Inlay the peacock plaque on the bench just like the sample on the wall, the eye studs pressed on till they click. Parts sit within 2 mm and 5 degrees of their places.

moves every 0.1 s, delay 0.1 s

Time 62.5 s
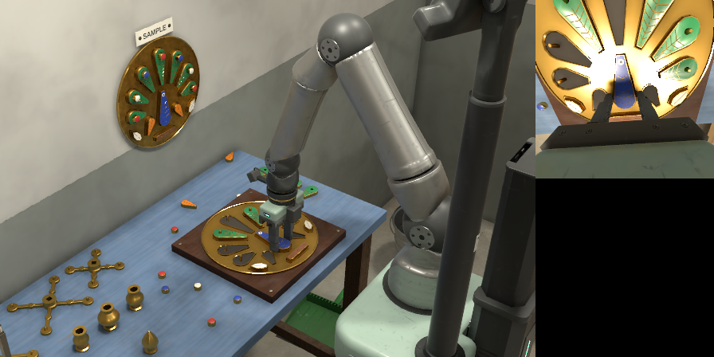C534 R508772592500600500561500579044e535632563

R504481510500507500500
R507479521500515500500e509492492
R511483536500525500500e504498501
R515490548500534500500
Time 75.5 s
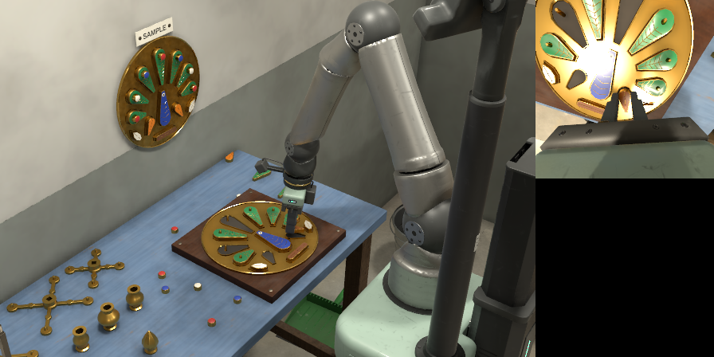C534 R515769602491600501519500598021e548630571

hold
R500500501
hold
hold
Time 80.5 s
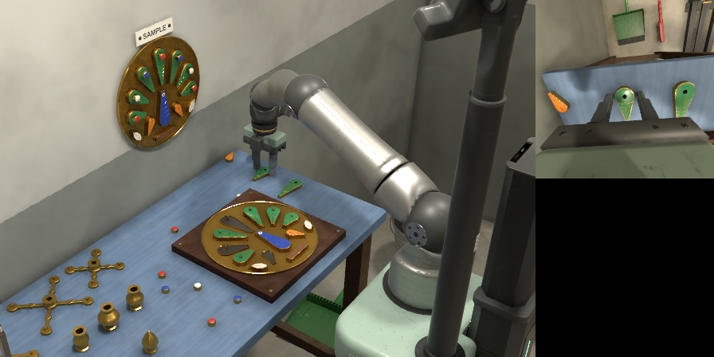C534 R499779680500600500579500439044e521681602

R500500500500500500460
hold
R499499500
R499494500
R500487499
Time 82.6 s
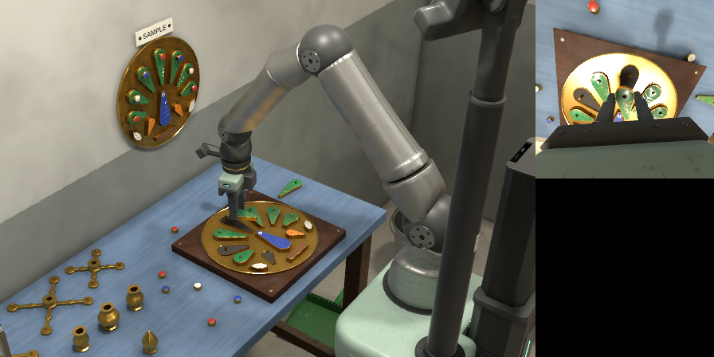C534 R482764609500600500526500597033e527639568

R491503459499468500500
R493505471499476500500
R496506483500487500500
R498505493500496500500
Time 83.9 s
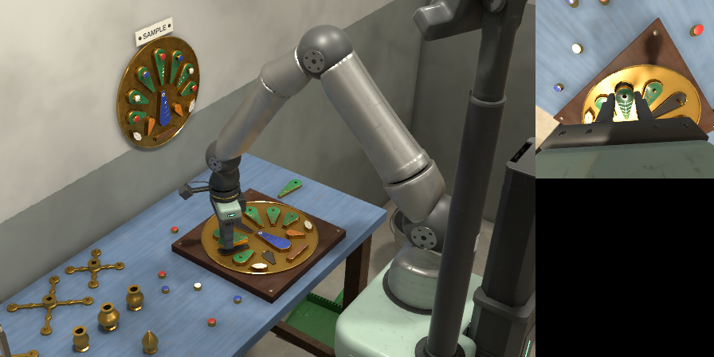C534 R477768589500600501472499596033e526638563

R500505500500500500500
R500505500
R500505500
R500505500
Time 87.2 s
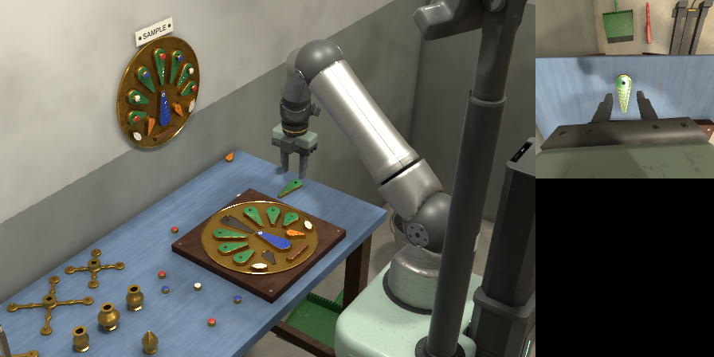C534 R518770663500600499582500442042e526658591

R501504501
hold
R500500500
hold
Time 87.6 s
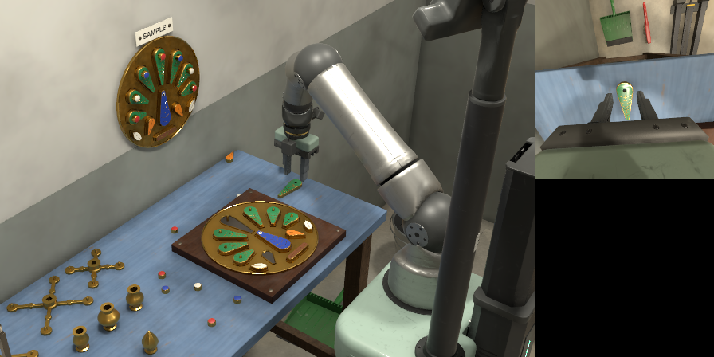C534 R519772665500600500579500439042e526660592

R500501499
R500505500
R499509500
R499511500
R500511500
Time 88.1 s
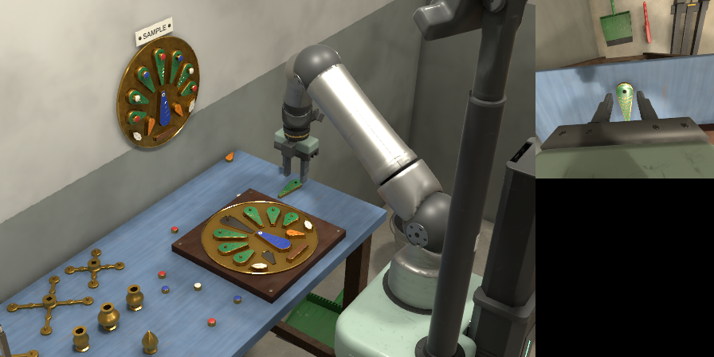C534 R519774664500600500579500439042e525661593

R500509500
R500506500
R500504500
R500502500500500500460
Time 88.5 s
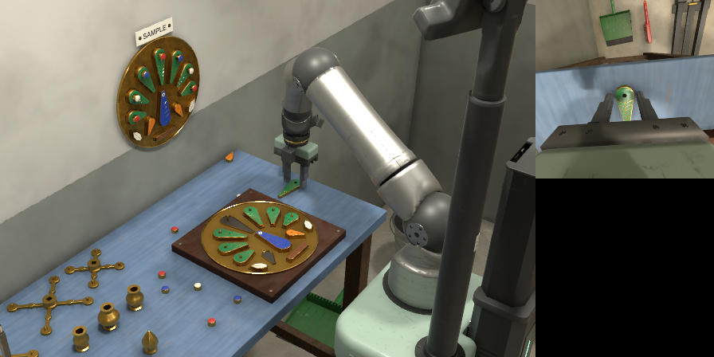C534 R519778664500600500579500439042e525663594

R500500500500500500460
R500500500500500500460
hold
R500499500
R500494500
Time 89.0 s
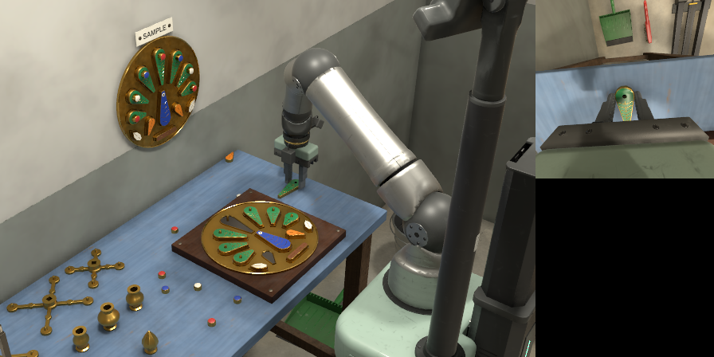C534 R519779664500600500579500439033e525663594

R498487499500498500500
R493478492500493500500
R486472484499486500500
R476473473499475500500
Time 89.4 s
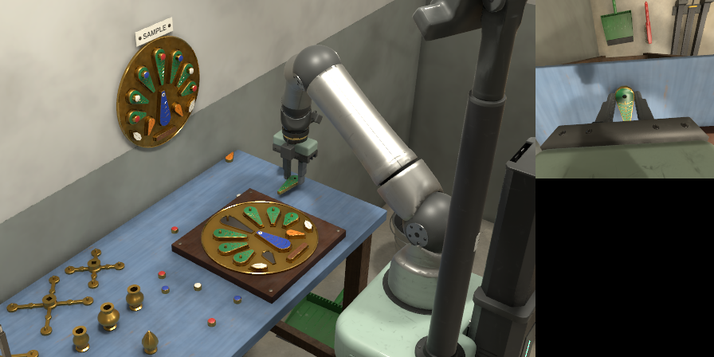C534 R518773663500600500582500443033e525659592

R468479464500466500500
R463488458500461500500
R461496456500458500500
R460499456500457500500
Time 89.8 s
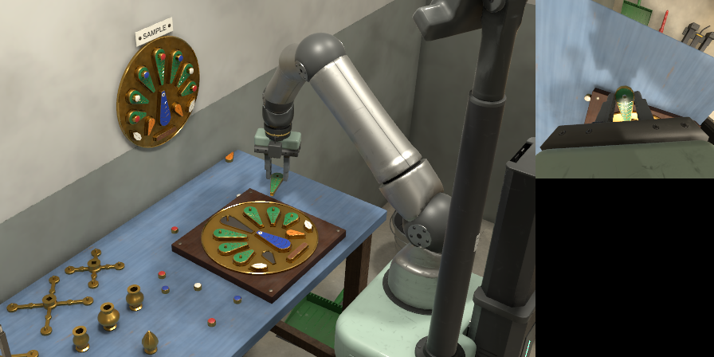C534 R505764648500600500599500487033e525649581

R460499455499458500500
R461500456499459500500
R463501458500461500500e492497483
R470503466500468500500
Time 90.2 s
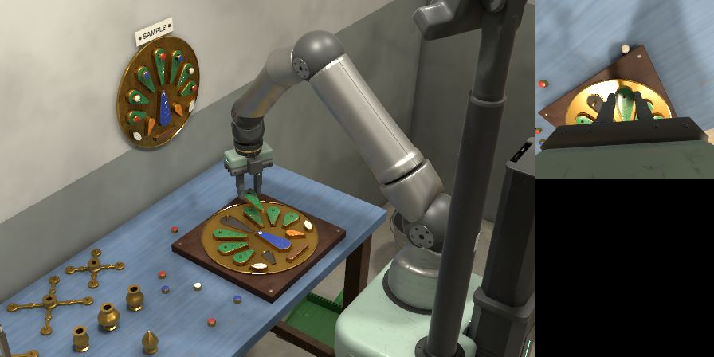C534 R487764629500600500586500551033e524645573

R478506475499477500500
R488506487499487500500
R496504495500495500500
R499502499
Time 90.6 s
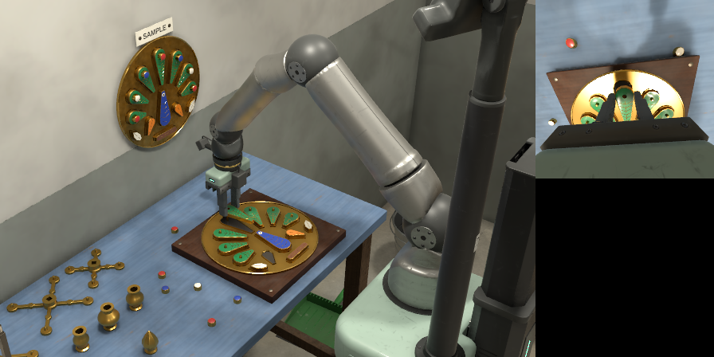C534 R477767617500600500562500578033e521645569

hold
hold
hold
R500500500
R500502500
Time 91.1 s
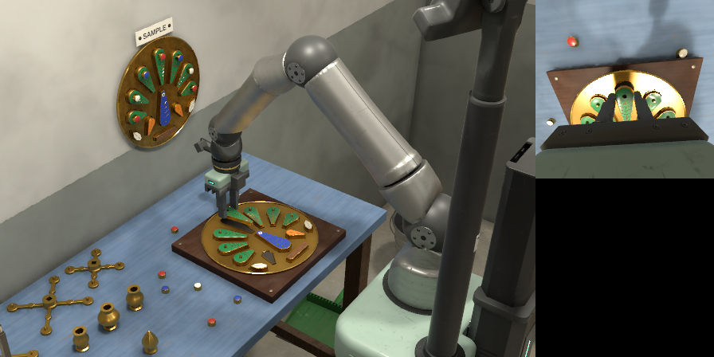C534 R477767617500600500561500579033e520646569

R501504500501500500500
R501504500
R500504499
R500505500
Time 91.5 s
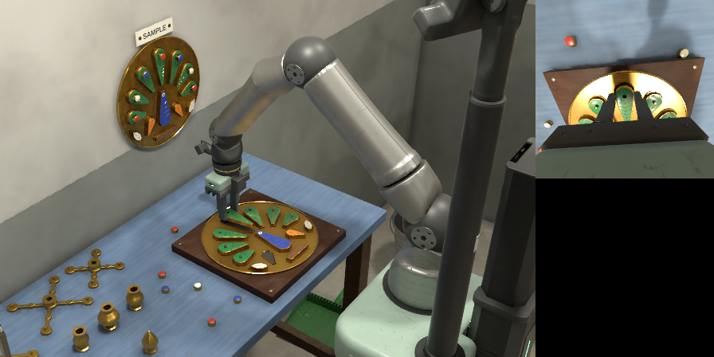C534 R477769617500600501561499579033e520646569

R500505500
R500505500
R500505500
R500504500
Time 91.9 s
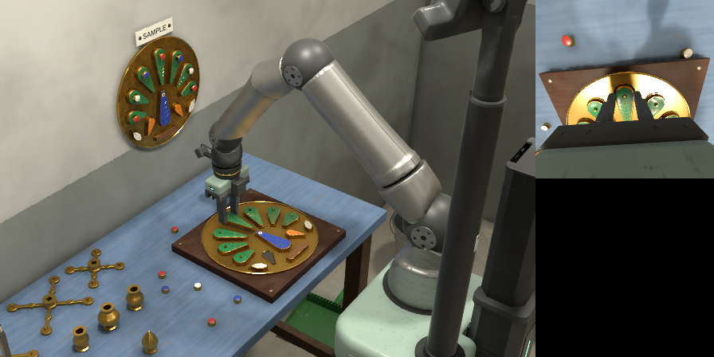C534 R477772617500600501561499579033e519647570

R500503500500500500510
R500501500500500500505
hold
hold
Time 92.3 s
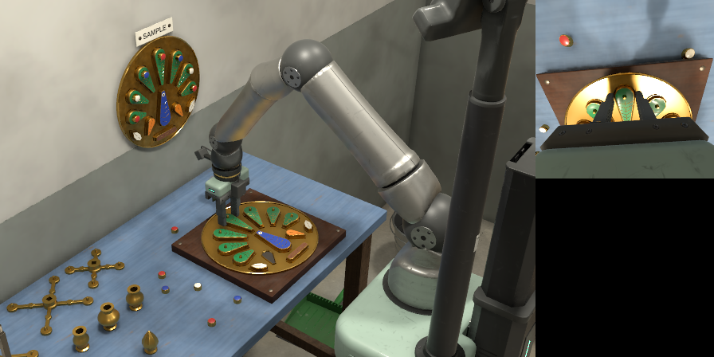C534 R477773617500600501561499579038e518648571

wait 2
R500494500
R500487502
R500481511501500502500
R499479523502500504497
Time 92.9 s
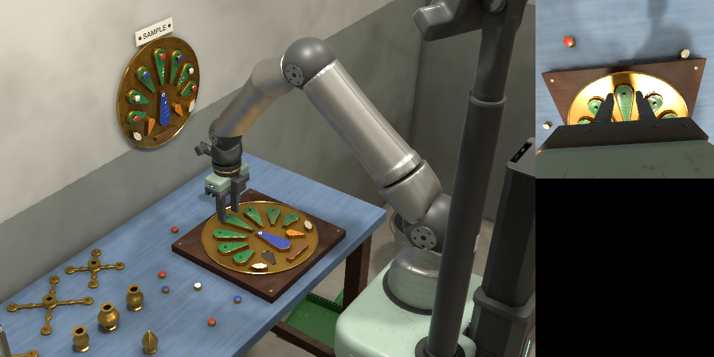C534 R477769618500600501561499579038e520647570

R498483538504500506500
R497491551506500507500
R497496560507500508488
R497499564507500509474
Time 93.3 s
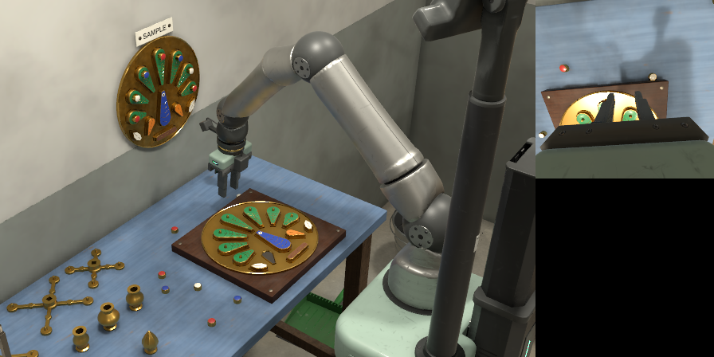C534 R476763637491599508561500579024e524646575

R497500564507500510500
R496500565507500510491
R496500565508500510500
R496501565508500510500
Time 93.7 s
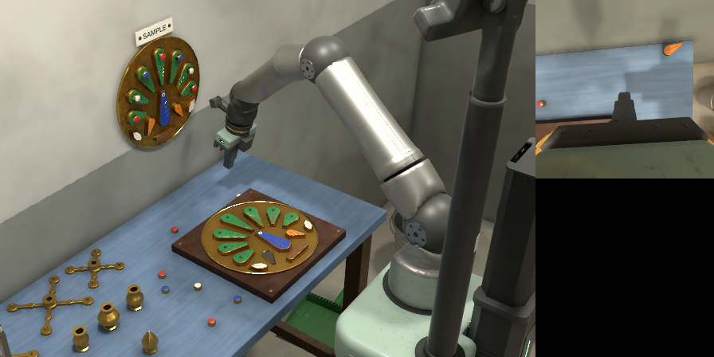C534 R474762665477596518561500579000e529654590

R497505563507500510500
R497509560507500509500
R497513549506500508500
R497514535505500506500
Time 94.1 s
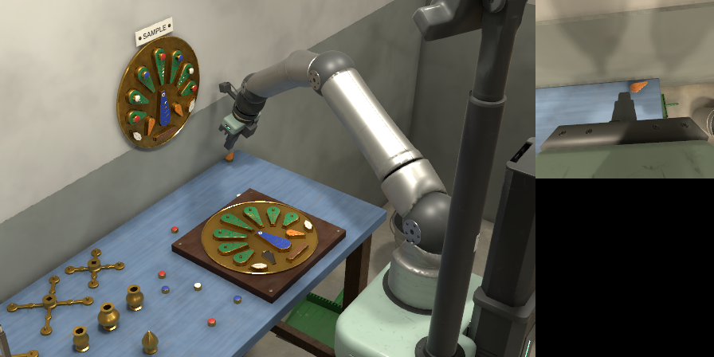C534 R473765692465589527561500579000e534669605

R498512520503500504500
R498510507
hold
R499501500
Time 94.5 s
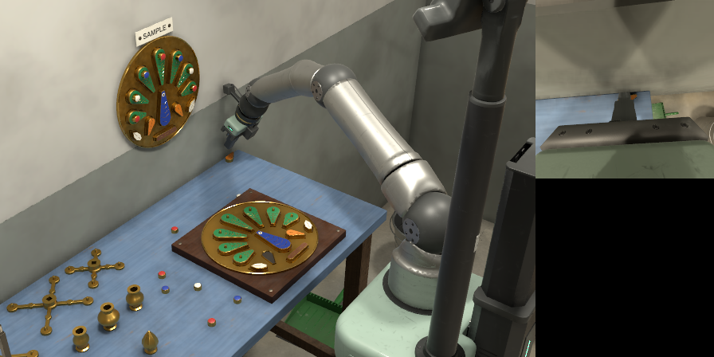C534 R473770700460587530561500579000e536679611

hold
hold
R499507500
R498513500500499500500
R499515500
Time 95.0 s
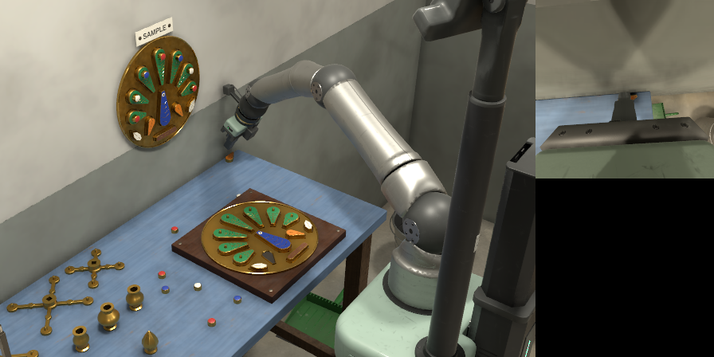C534 R473771700460587530561500579000e536680611

R500512499
R500508500
R500506499
R502503497
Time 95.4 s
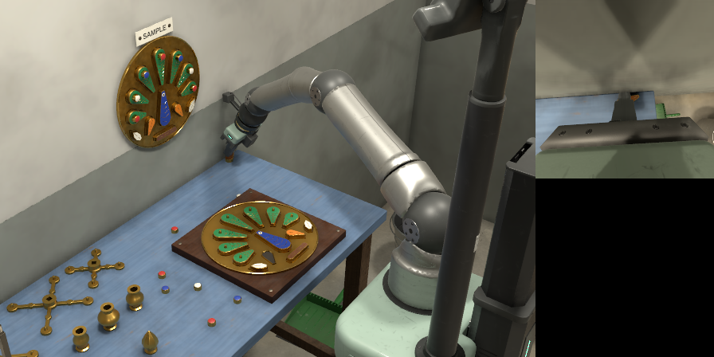C534 R472776700460587530560500580000e536684613

R503503493
R506503486
R508503480
R509503478
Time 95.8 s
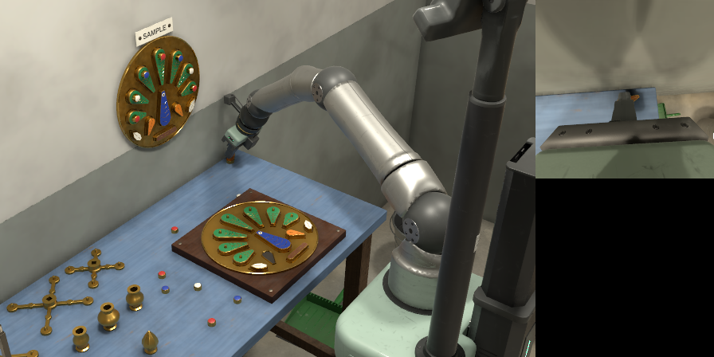C534 R473776697460586530560500580000e537680612

R509503479
R507503484
R504503490
R502500495
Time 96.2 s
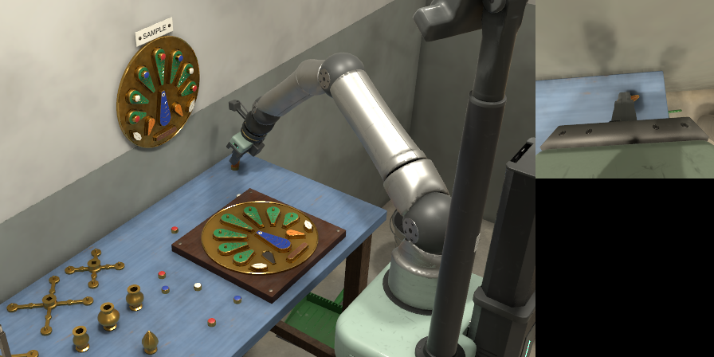C534 R477776689460586531560500580000e540672610

R501498498
R500497500
R500498500
hold
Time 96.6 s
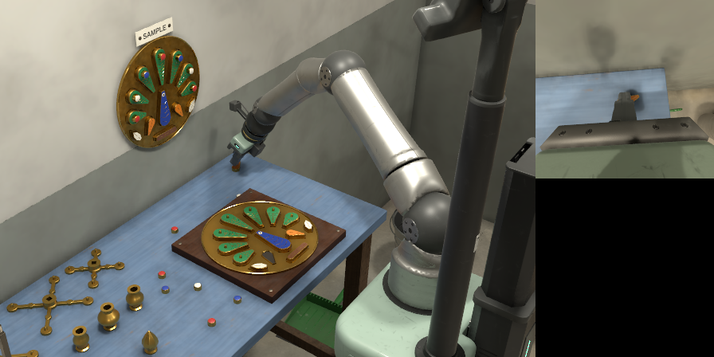C534 R477776687460587530560500580000e540671609

hold
R500494500
R500487500500500499500
R500480500499497496500
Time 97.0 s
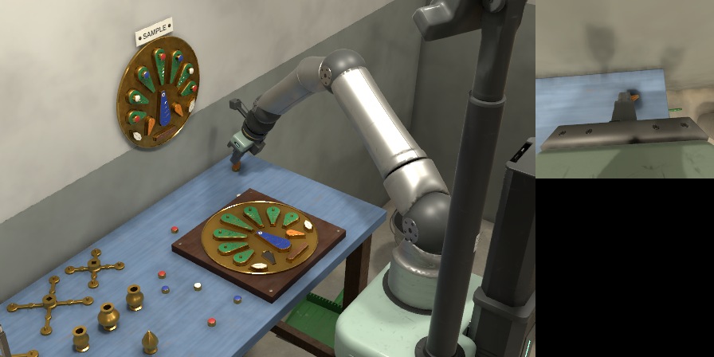C534 R477774687460587530560500580000e540670609

R500477500497494493517
R501481502495489489500
R501489502493485486540
R501500503492485485536
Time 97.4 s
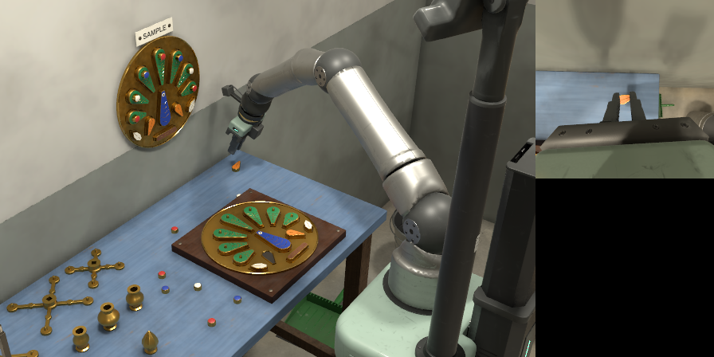C534 R477765688469593520549498587032e537668606

R502507502493486487515
R501513501494489491500
R501515501496494495500
R500513500499497498500
